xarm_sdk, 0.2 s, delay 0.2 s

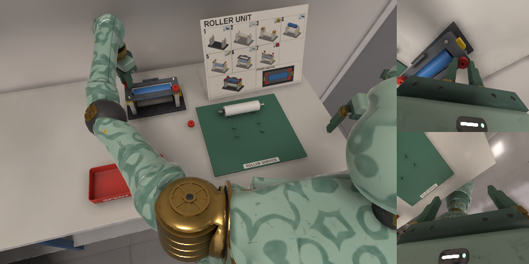R 350 -176 1067, 0 0 -100, -9 -100 0, 110. L 561 525 981, -1 0 -100, 55 83 0, 24. Base. Camera -5 225 1584, 52 3 -85, 7 -100 0
right.set_servo_cartesian([350.1, -176.1, 1067.5, -179.8, 0.3, -5.0])
right.set_gripper_position(850)
left.set_servo_cartesian([560.6, 525.2, 981.4, -179.9, -0.4, 146.5])
left.set_gripper_position(187)
base.move(0.0, 0.0, 0.0)

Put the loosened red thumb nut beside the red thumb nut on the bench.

right.set_servo_cartesian([350.2, -176.6, 1067.4, -179.8, 0.3, -5.0])
left.set_servo_cartesian([559.9, 524.9, 981.8, -180.3, -0.3, 199.7])
left.set_gripper_position(0)
base.move(0.0, -0.1, 0.0)
